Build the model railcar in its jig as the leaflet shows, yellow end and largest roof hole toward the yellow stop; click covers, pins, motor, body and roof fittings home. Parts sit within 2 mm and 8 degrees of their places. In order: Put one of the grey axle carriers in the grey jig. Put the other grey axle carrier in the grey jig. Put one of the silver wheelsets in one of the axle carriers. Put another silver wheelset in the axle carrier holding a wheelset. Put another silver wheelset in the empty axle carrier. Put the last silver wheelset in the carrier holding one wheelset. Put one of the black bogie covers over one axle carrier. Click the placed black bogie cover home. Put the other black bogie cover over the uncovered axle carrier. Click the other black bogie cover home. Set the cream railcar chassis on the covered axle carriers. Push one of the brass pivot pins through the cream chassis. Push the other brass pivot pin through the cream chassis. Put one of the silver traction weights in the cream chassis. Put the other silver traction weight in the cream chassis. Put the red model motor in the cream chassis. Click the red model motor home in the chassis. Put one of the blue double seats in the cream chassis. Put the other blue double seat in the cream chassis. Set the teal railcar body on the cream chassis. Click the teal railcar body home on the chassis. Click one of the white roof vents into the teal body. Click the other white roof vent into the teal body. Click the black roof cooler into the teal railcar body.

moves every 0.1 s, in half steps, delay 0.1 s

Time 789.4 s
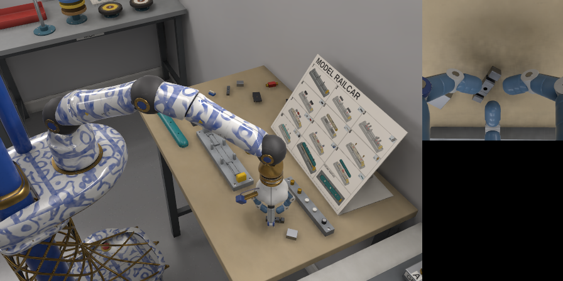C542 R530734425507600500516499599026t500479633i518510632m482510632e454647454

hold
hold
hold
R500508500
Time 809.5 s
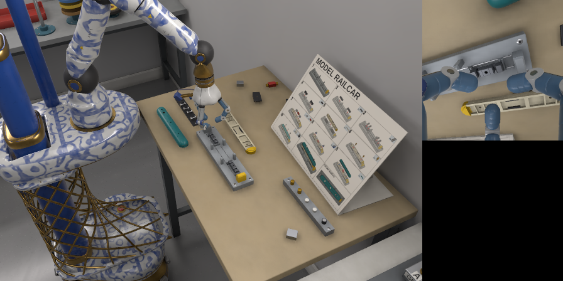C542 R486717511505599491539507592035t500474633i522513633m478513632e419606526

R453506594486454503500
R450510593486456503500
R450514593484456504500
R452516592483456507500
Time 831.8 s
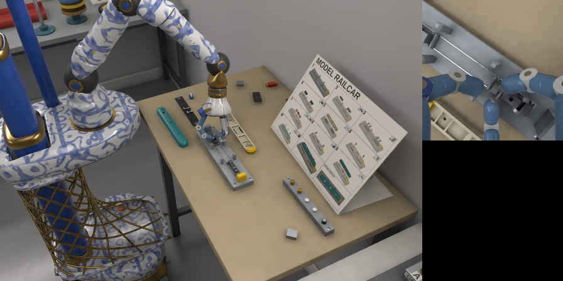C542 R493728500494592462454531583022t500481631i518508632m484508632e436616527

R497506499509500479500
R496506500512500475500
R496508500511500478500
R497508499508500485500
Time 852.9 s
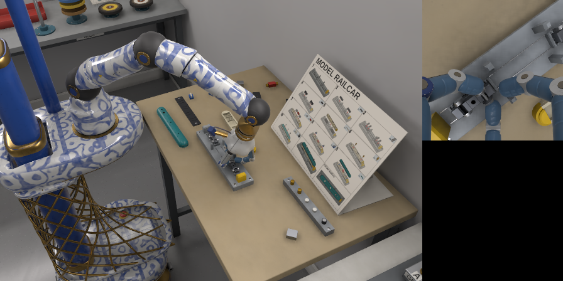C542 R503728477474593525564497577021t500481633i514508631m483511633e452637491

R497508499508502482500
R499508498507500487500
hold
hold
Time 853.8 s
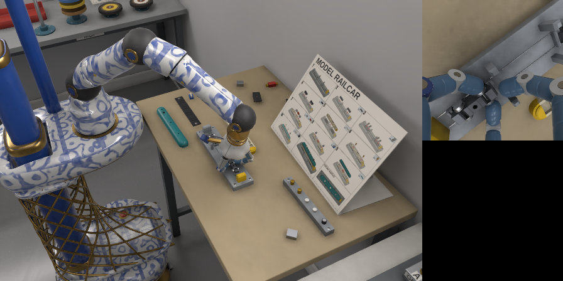C542 R503731477487594531563483576021t500480633i514508631m483511633e446632488

Rt500497500i503502500m497501500
Rt500497500i503502500m497501500
Rt500497500i504502501
Ri504502501
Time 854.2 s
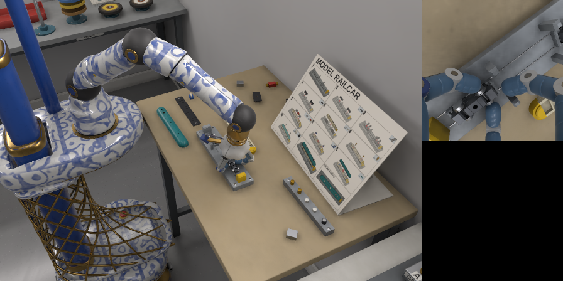C542 R503731477487594531563483576028t500477633i517510631m480512633e446632488

Rm499500500
hold
hold
hold
R501482502
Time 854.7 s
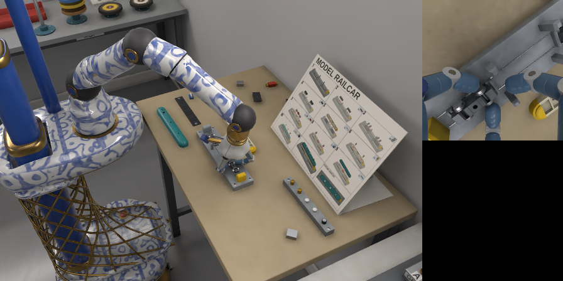C542 R503731477487594531563483576032t500476633i520512632m479512633e446632488

R502464508t500498500i503501501m498501500
R509452534497504499500t500496500i504502501m496502500
R519454565495506498500i504502500
R530460597492508498500
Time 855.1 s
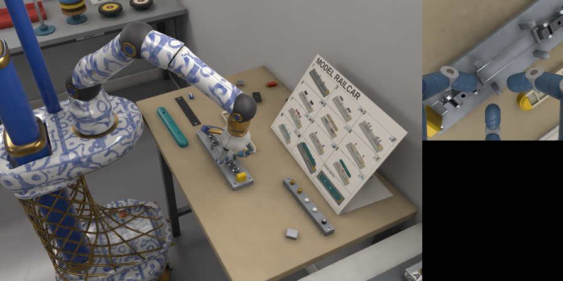C542 R505723481488595530564484575037t500473633i523513633m477514633e445629490

R534470618491510500500
R536480626490512499500
R537488628490512499500
R537492628490512499500
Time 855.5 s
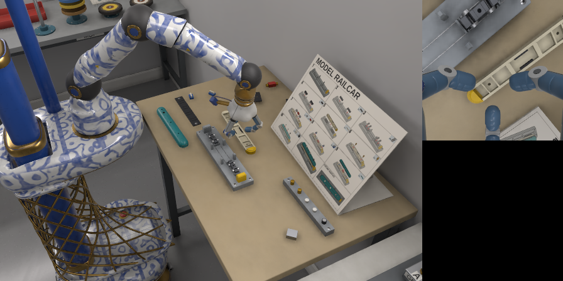C542 R512718505491597524570489571041t500472633i525514632m475514633e445623503

R537496628490512499500
R538502629489512497500
R538506629491512496500
R537510628491512496500
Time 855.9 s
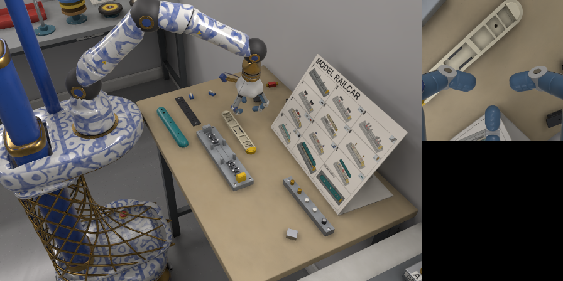C542 R521718532493598516575495565041t500472633i525514632m475514633e449624518

R537516628491512496500
R536524626491512496500
R534532621491510496500
R529542603493508495500
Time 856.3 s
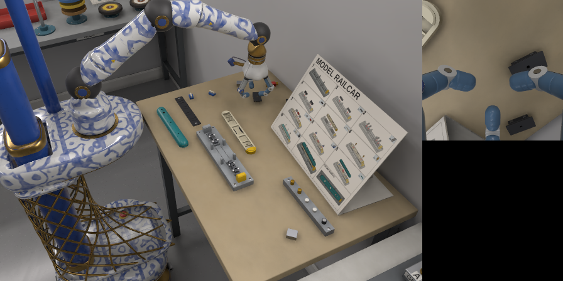C542 R529722558496599509581498559041t500472633i525514632m475514633e455632533

R521548577495508496500
R513544545
R508532519499502498500
R503516505
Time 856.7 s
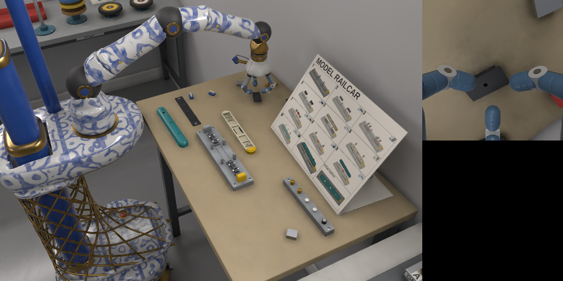C542 R533731572498600506583499555041t500472633i525514632m475514633e460644544

R500506500
hold
hold
hold
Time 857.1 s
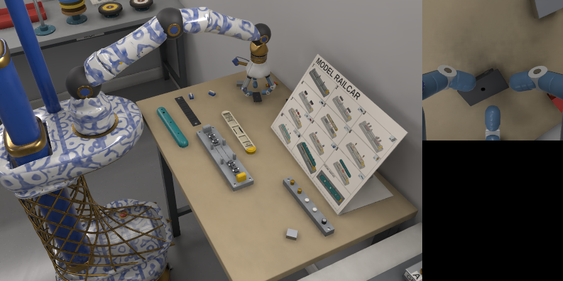C542 R533732572498600505583499555041t500472633i525514632m475514633e461645545

hold
R502510499
R501518497
R501522497
R500518500
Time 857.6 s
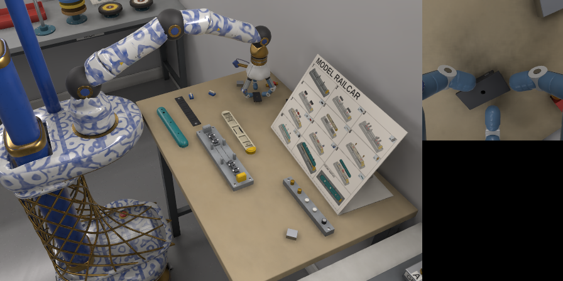C542 R533735572498600505583499555041t500472633i525514632m475514633e461646545

R500516500
R500512500
hold
hold
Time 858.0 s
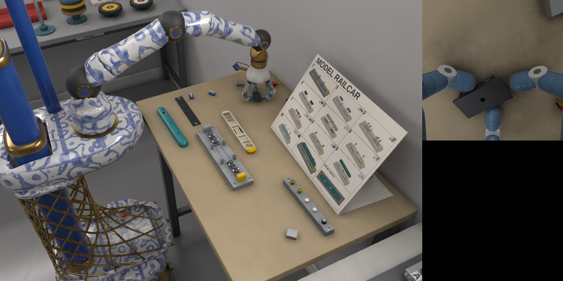C542 R533738572498600506583499555041t500472633i525514632m475514633e462647545

Rt500504500i498499500m503498500
Rt500507500i496498500m505497500
Rt500506500i496498500
Ri496498500m505497500
Rt500499499i499500500m501499499
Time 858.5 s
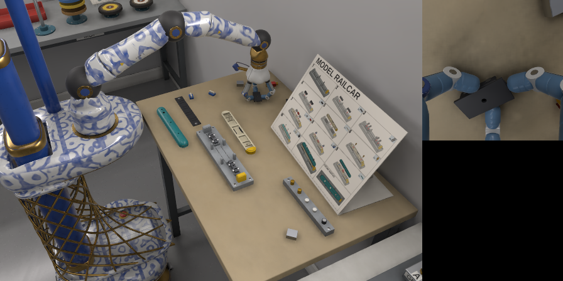C542 R533738572498600506583499555033t500476633i522513633m479513633e462647545

Rt500501498i497498498m504497497
hold
Rt500503499i496498498m505497498
Rm504497498
hold
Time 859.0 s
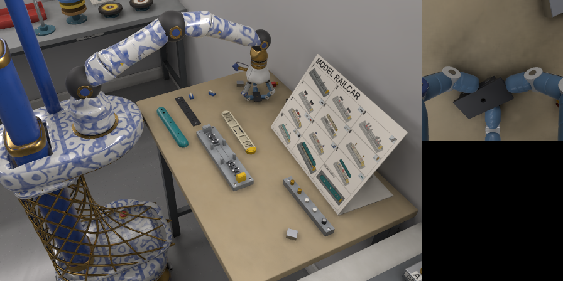C542 R533738572498600506583499555032t500476633i521512632m479512633e462647545

hold
R498480496
R496460488502498499500
R490440460500496500500
R482432430500494500500
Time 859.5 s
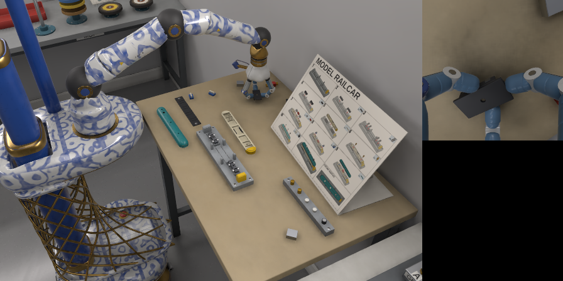C542 R533734571498600506583498555032t500476633i521512632m479512633e461644544

R473440401500490500500
R468452386498488501500
R465464376498488501500
R465474373498488501500
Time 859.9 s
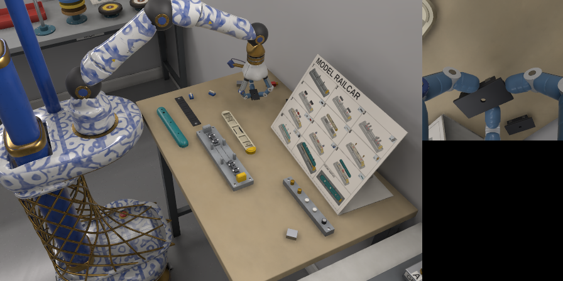C542 R528722552499600506579497561032t500476633i521512632m479512633e454630534

R464482371498486501500
R464486371496486502500
R466490370496488502500
R464496371498488501500t500503498i498498499m504496498
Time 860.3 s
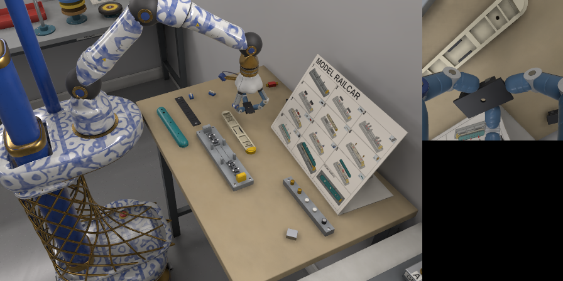C542 R520718526499600505573498568032t500476633i521512632m479512633e447621521

R464504371498488501500
R464508371498488501500
R465514373498488501500
R465520378498488501500
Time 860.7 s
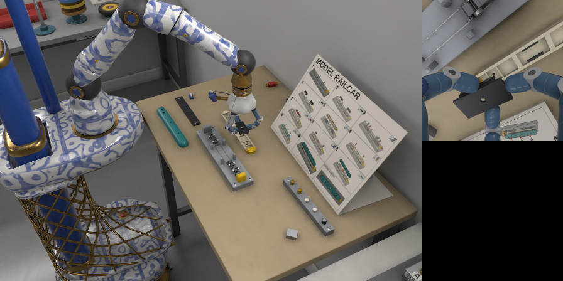C542 R512718499499600504567498574032t500475633i521511632m479512633e442619510

R470528394498490501500
R477534415498492501500
R486532449
R494526476497498499500
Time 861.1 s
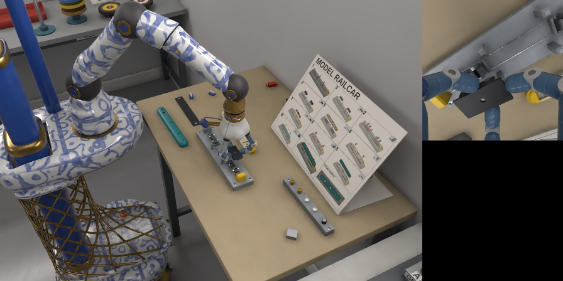C542 R506724477498600504561498579032t500475633i521511632m479512633e441621500

R496516493
hold
hold
hold
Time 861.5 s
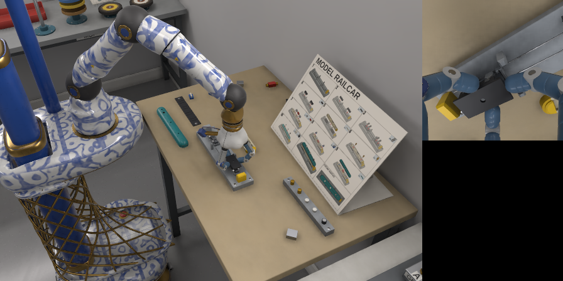C542 R504727474498600503560499580032t500475633i521511632m479512633e442622498

R503504501500498500500
R502508499
R500508500
R498506501
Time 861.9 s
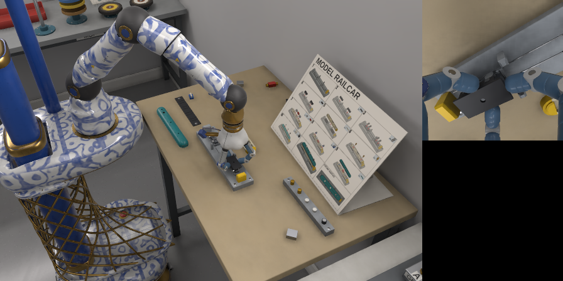C542 R505728474498600503560499580032t500475633i521511632m479512633e442622498

R498506501
R500504500
R500502500
hold
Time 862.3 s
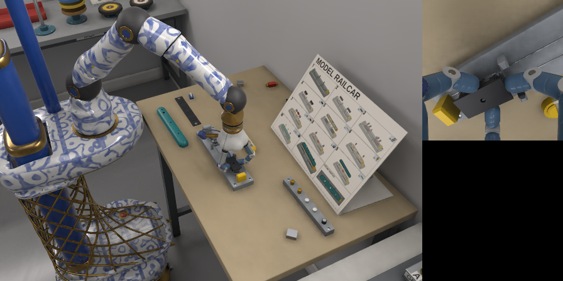C542 R505729474498600503560499580032t500475633i521511632m479512633e443623498

R497500499
hold
R500502500
hold
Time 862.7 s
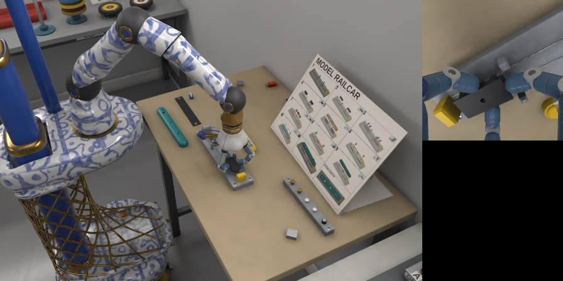C542 R504730474498600503560499580032t500475633i521511632m479512633e442623498

R500506500
R500508500
hold
hold
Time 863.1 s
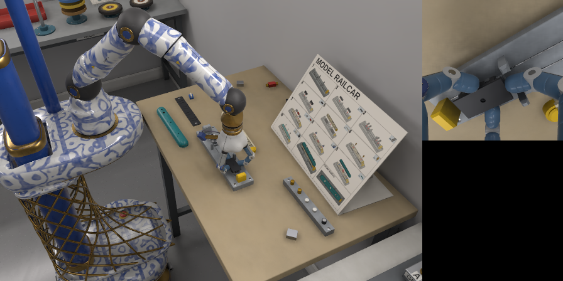C542 R504731474498600503560499580032t500475633i521511632m479512633e443623498

hold
Rt500502499i499500500m502498499
Rt500500501i499500500m501500500
Rt500499500i501500500m499501500
Rt500498500i502501500m498501500
Rt500497500i502501500m498501500
Rt500497500i503502500m497501500
R500500500
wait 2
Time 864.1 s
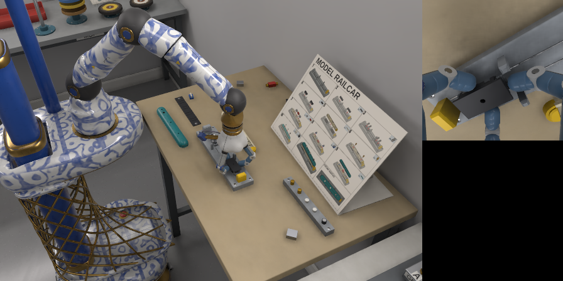C542 R504731474498600503560499580040t500472633i524513632m476514633e443623498

Ri500501501
Ri500501500
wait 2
R500492500
R500484500
R500480500
R500484500t500504500i498499500m503499499
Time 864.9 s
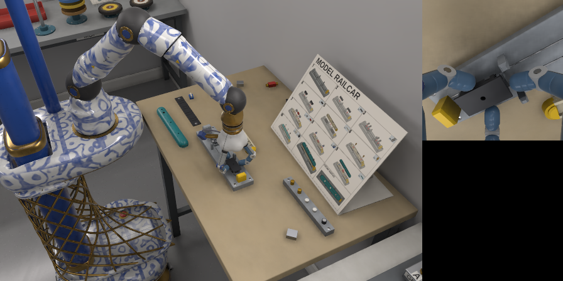C542 R504730474498600503560499580041t500471633i525514632m475514633e442623498

R503492496499500498500t500509500i493496500m508496499
R503498494t500512500i490494501m511494500
R502500492t500510500i490494500m510494500
R502500492t500498499i499499499m501499499
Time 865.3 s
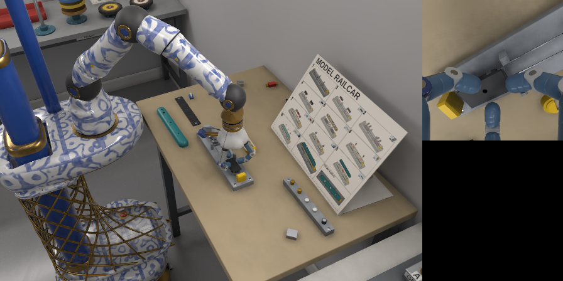C542 R505728473499600502560499580027t500479633i519511633m482511633e442622498

R504500491497500499500t500500498i496498497m504498497
R504500491t500502500i497498500m503499500
Rt500503501i496498501
Rt500504501
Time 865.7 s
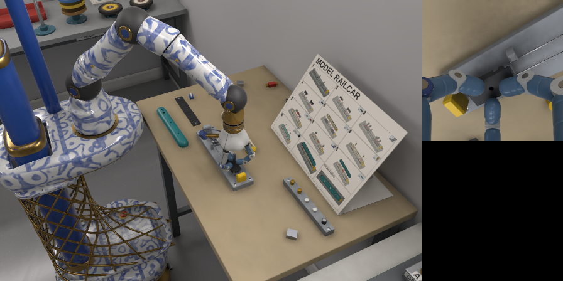C542 R506728472499600501560499580016t500482632i514508631m487508631e442623498

Rt500501499i498499499m502499499
Rt500503498i496498497m504497497
R500502500t500501500i500501500m499500500
R500506500i501501501m499501501
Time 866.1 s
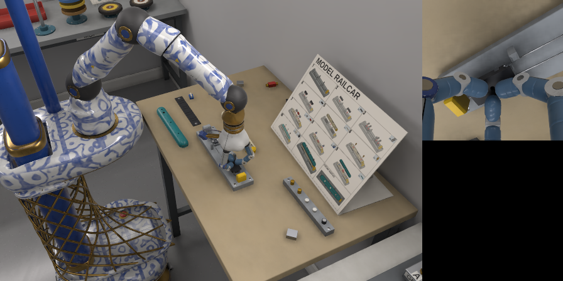C542 R506728471499600501560499580008t500486631i510506631m490506631e442623498

R500508500m498501502
R500510500
R500512500
R500514500t500500501i501500501
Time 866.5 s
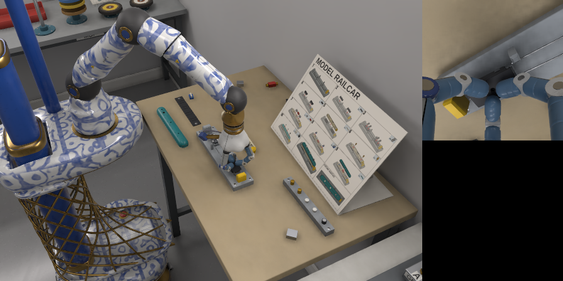C542 R506729471500600501560499580010t500487632i511507632m489507632e443623498

R500516500m499500501
R500518500t500500502i501500502m498500502
hold
Rt500500501i500499500m501499500
Rt500501500i498498499m502498499
hold
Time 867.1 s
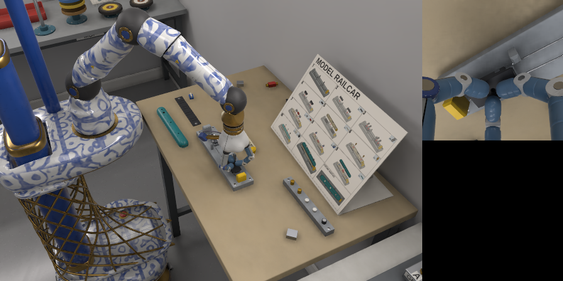C542 R506729471500600501560499580010t500487631i511507631m489507631e443623497

hold
R501502502t500500501i500500501m500500501
R501490502t500498502i503501502m497501502
R501478502t500496502i505502502m495503502
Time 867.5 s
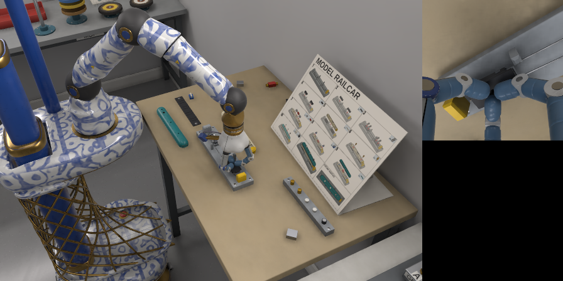C542 R506729471499600501560500580006t500488630i509505630m491505630e443623497

R500470500i504502502m496502502
R500480500
hold
hold
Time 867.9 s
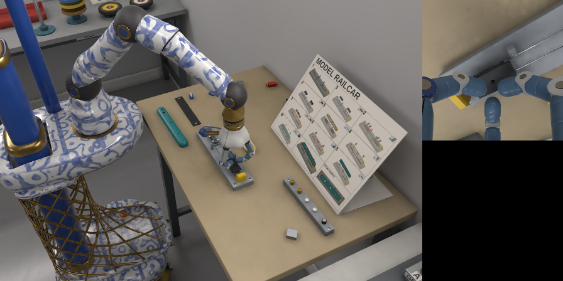C542 R506725471500600501560499580015t500484632i513507632m487508632e441622498

R500498500
R500488500e499490498
R500474500e499474498
R500460500e500460500
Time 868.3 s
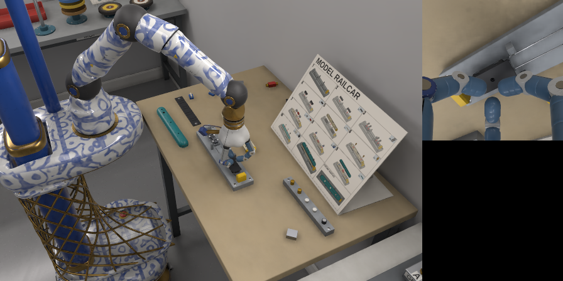C542 R506723471499600501560499580015t500484632i514508633m487508633e441621498

R500456500e502456499
R500464500e502462499
R499480498e502478499
hold
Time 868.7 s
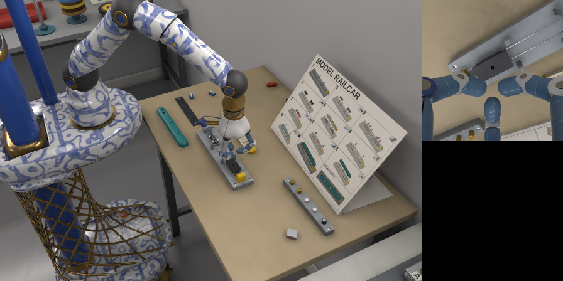C542 R506715471499600501560499580015t500484632i514508633m487508633e441612498

hold
hold
B499504500
B497513500
B495524500
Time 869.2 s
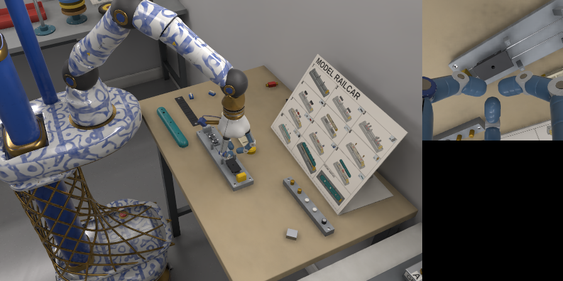C542 R506715471499600501560499580015t500484632i514508633m487508633e441612498

B493534500
R499500503 B492541501
B492543501
B492542500
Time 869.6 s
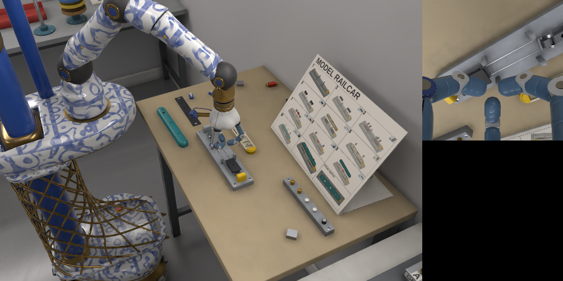C542 R498715482499600501560499580015t500484632i514508633m487508633e433612509

B493537500
B494528500
B496517500
B499507499
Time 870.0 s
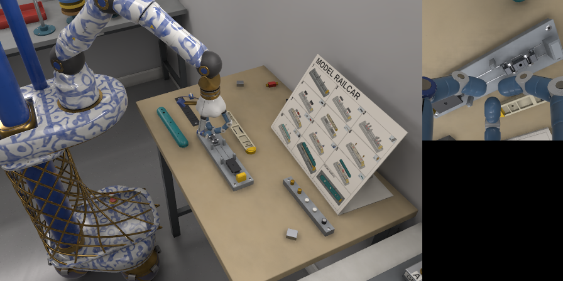C542 R489715496500600501560499580015t500484632i514508633m487508633e425612522

B500503495
B500505488
R498498501 B500509481
B501512474
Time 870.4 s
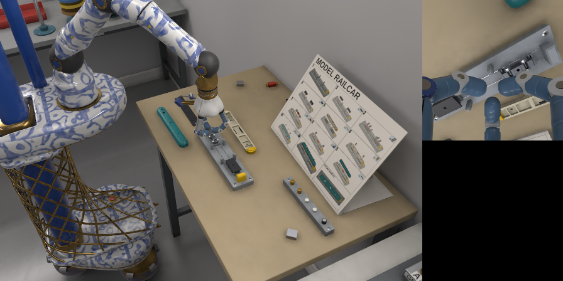C542 R487715495499600501561499579015t500484632i514508633m487508633e423612523

B501515467
B501518460
B501521454
B501524448
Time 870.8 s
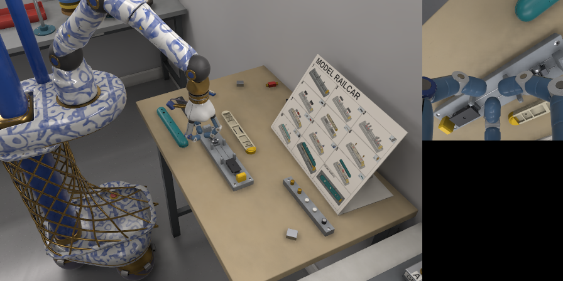C542 R480715490500600501568499573015t500484632i514508633m487508633e419612523

B501527443
B502529437
B503532432
B503534428
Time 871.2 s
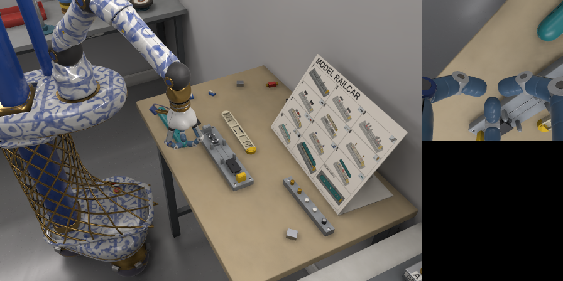C542 R466715481500600501579499561015t500484632i514508633m487508633e411612524

B502535425
B503536421
B503538418
B503540415
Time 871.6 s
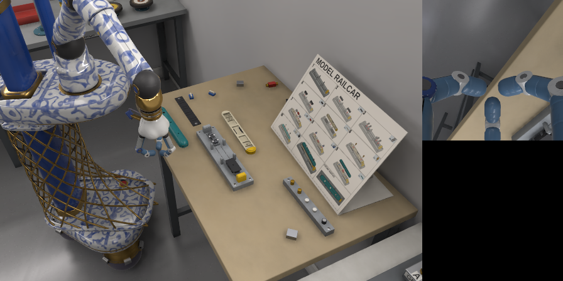C542 R446715472500600501590499543015t500484632i514508633m487508633e402612526

B503540414
B504541412
B504541412
B504541412
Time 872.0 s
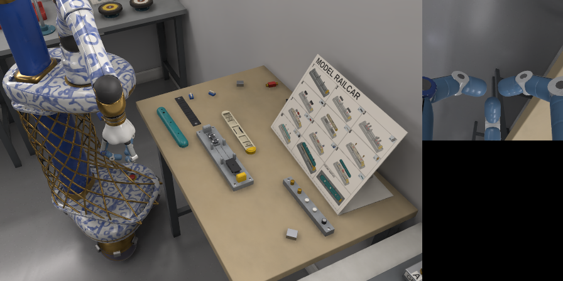C542 R421715469500600501598499519015t500484632i514508633m487508633e392612532

B503540413
B503540414
B503539416
B504539418
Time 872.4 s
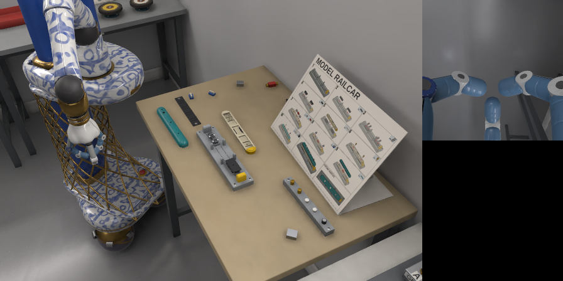C542 R396715471501600501600499493015t500484632i514508633m487508633e383612540

B503537421
B503535424
B503533427
B502532432
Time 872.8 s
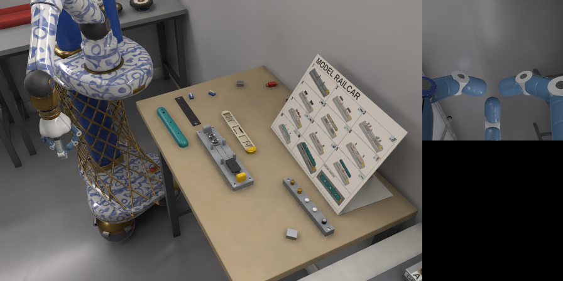C542 R374715479501600501596499471015t500484632i514508633m487508633e378612549

B502530437
B502527442
B502524448
B501521454
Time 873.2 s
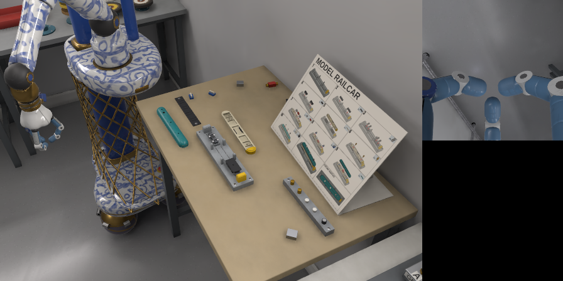C542 R358715489501600501588499453015t500484632i514508633m487508633e375612557

B500519460
B500516467
B501512474
B501509480
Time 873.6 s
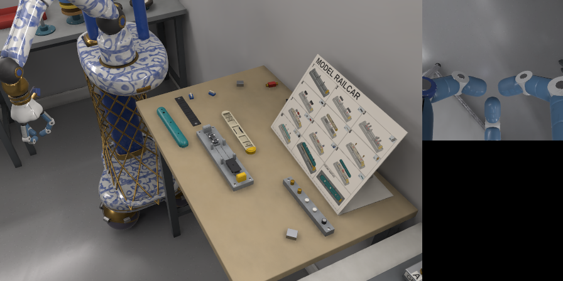C542 R349715497501600501582499443015t500484632i514508633m487508633e374612562

B500506487
hold
B500507499
B501517500
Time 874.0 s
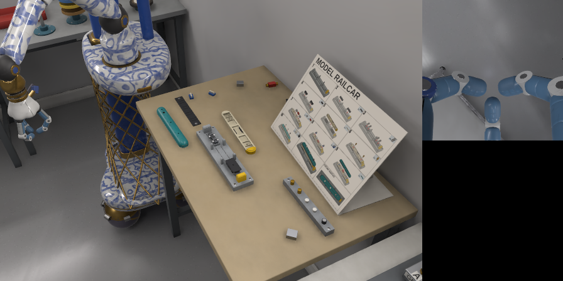C542 R346715500501600500580499440015t500484632i514508633m487508633e373612564

B502531500
B503541501
B504548501
B504551501
